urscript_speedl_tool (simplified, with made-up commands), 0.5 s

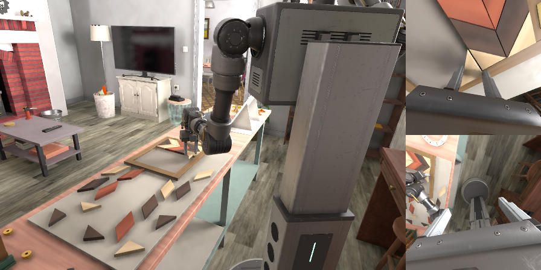R 352 70 1049, 0 100 0, 100 0 9, 110. L -44 562 1134, 0 100 0, 95 0 32, 43. Base. Camera 621, 1 38 93, 100 -4 0

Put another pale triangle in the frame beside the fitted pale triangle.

right: speedl(in_tool([0.000, 0.000, 0.000, 0.00, 0.00, 0.00]), a=5)
right: rq_move(0)
left: speedl(in_tool([-0.002, -0.002, 0.014, 0.00, 0.00, 0.00]), a=5)
left: rq_move(167)
set_base([0.000, 0.000, 0.000])
